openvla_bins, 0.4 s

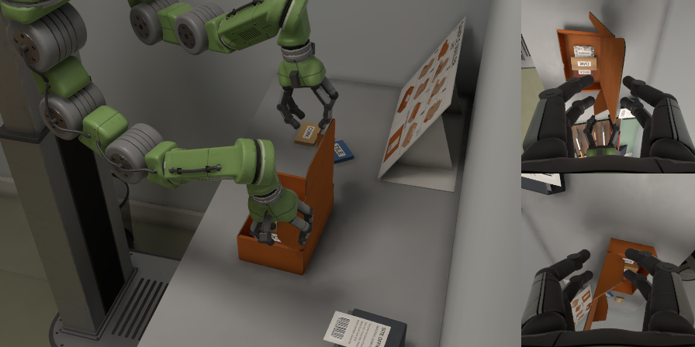R 52 119 1487, 26 55 79, -96 4 29, 49, tips 18 -33 147, 18 32 147, -18 33 147, -18 -33 146. L 107 -117 1553, 22 79 58, 92 3 -39, 40, tips 18 28 147, 18 -28 147, -18 -28 147, -18 28 146. Base. Camera 1253, -4 -76 -65

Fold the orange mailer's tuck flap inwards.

137 124 128 123 109 100 100 128 128 128 128 128 128 128 128 128 128 128 128 142 133 121 130 133 130 82 128 128 128 128 128 128 128 128 128 128 128 128 128 128 128
